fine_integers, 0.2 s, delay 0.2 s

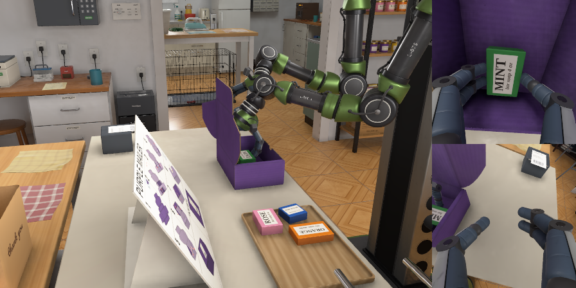R 509 -240 161, 78 8 -61, 31 -91 27, 44, tips 0 -32 146, 12 30 147, -12 30 147. L 518 -53 42, -1 0 -100, 100 1 -1, 49, tips 0 33 145, 12 -33 146, -12 -33 146. Base. Camera 876 1119 545, -20 -91 -36, -98 22 -1
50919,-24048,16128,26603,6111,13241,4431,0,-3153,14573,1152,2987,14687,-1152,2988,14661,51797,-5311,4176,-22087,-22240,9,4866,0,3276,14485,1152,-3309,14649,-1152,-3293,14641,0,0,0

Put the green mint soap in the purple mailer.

50893,-24053,16145,26599,6118,13230,4465,0,-3139,14575,1152,2922,14680,-1151,2922,14654,51846,-5291,2367,-22111,-22283,23,3551,0,3367,14483,1151,-3425,14639,-1151,-3407,14634,17,5,0
